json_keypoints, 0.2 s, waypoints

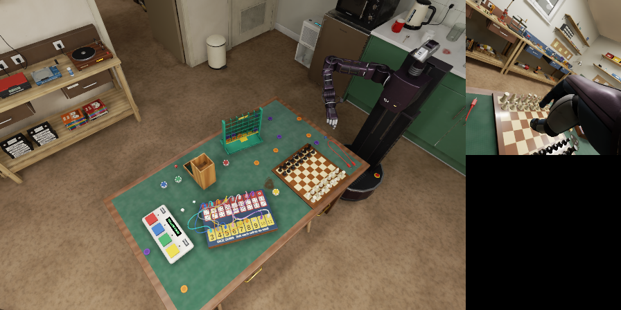R 489 -123 241, 14 35 -93, 58 73 36, 12, tips 13 22 105, 13 57 105, 5 36 62, -8 33 56, -18 33 50. Base. Camera 1661 387 1472, -35 -47 -81, -80 60 0
{"arm": {"points": [471.6, -164.3, 352.1, 479.6, -134.4, 235.1, 498.1, -111.3, 246.6], "thumb": [12.8, 22.2, 104.5], "index": [12.8, 56.9, 105.3], "middle": [5.4, 36.2, 62.3], "ring": [-8.3, 33.4, 55.6], "little": [-18.0, 33.0, 50.0]}, "base": [0.0, 0.0, 0.000]}

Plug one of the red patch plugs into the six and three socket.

{"arm": {"points": [460.5, -149.5, 334.9, 475.3, -117.6, 219.0, 488.7, -92.2, 232.0], "thumb": [13.3, 22.3, 104.7], "index": [12.7, 56.6, 105.3], "middle": [5.4, 36.2, 62.5], "little": [-17.4, 33.1, 49.6]}, "base": [-0.1, 0.1, 0.000]}
